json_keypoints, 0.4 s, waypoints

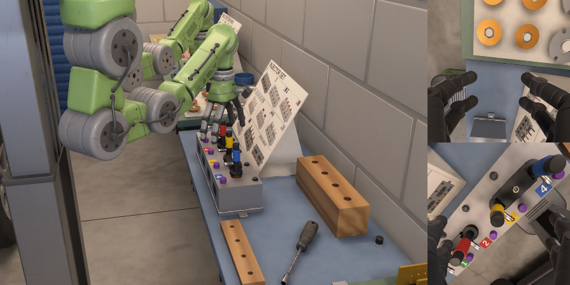R 372 95 183, 0 0 -100, -71 -71 0, 126, tips 19 -74 147, 18 73 147, -18 73 147, -18 -73 147. L 389 567 198, 0 0 -100, 100 9 0, 55, tips 18 36 147, 18 -36 146, -18 -36 147, -18 37 146. Base. Camera 131 -1096 682, 16 90 -41, 98 -18 -2
{"right": {"points": [371.3, 95.5, 303.0, 423.2, 146.9, 183.0, 319.8, 43.7, 183.0], "thumb": [18.7, -74.1, 146.9], "index": [18.4, 73.2, 147.0], "middle": [-18.4, 72.9, 146.5], "ring": [-18.4, -73.3, 147.0]}, "left": {"points": [388.5, 567.7, 318.3, 426.5, 570.6, 198.4, 351.4, 564.1, 198.2], "thumb": [18.3, 35.8, 146.8], "index": [18.4, -35.6, 146.5], "middle": [-18.4, -36.2, 146.7], "ring": [-18.4, 36.5, 146.5]}, "base": [0.0, 0.0, 0.000]}

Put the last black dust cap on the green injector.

{"right": {"points": [371.9, 95.2, 308.2, 423.8, 146.6, 188.3, 320.5, 43.6, 188.2], "thumb": [18.7, -73.5, 147.2], "index": [18.4, 73.0, 147.1], "middle": [-18.4, 73.2, 146.3], "ring": [-18.4, -73.1, 147.1]}, "left": {"points": [388.4, 567.6, 318.4, 426.2, 570.5, 198.5, 351.3, 564.0, 198.3], "thumb": [18.3, 35.8, 146.0], "index": [18.4, -35.7, 146.4], "middle": [-18.4, -35.9, 146.7], "ring": [-18.4, 36.2, 146.7]}}
